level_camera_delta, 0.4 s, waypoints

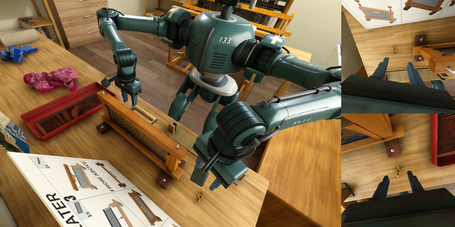R -137 479 523, 1 100 -1, -78 1 63, 50. L 131 397 170, -1 100 0, -54 0 84, 50. Base. Camera 537, 7 71 70, 100 -9 0

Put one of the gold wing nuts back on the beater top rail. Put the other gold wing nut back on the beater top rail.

R500500500 L514583486500462499500 B500500500
